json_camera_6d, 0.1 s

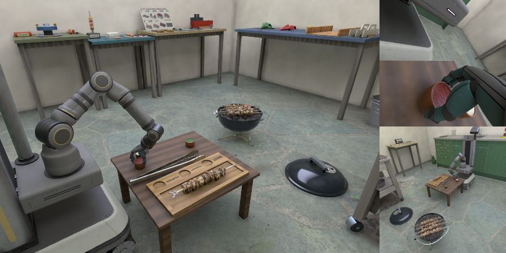R -256 182 1188, 1 90 44, -91 -17 37, 49, tips 13 7 105, 18 68 105, 3 69 105. Base. Camera 1019, -1 -90 -44
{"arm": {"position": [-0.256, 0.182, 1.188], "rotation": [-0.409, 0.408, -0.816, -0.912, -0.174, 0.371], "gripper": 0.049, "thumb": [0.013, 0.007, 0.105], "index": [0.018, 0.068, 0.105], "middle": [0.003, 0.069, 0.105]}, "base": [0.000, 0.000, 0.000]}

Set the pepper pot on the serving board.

{"arm": {"position": [-0.254, 0.156, 1.170], "rotation": [-0.409, 0.407, -0.817, -0.912, -0.173, 0.371], "gripper": 0.034, "thumb": [0.014, 0.021, 0.104], "index": [0.018, 0.060, 0.104], "middle": [0.003, 0.061, 0.104]}, "base": [0.000, 0.000, 0.000]}
